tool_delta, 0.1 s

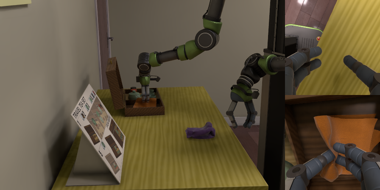R -2 562 1874, 0 100 0, 6 0 -100, 0, tips 0 -4 144, 12 10 146, -12 10 146. L 362 491 1274, -3 97 -25, -93 -12 -34, 36, tips 0 27 145, 12 -26 147, -12 -26 147. Base. Camera 619, -1 27 96, 100 3 0

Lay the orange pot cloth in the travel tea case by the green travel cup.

R500480519501500500500t500512494i500490496m500492496 L500500500500500500501t500501501i500500500m500500500 B500500500
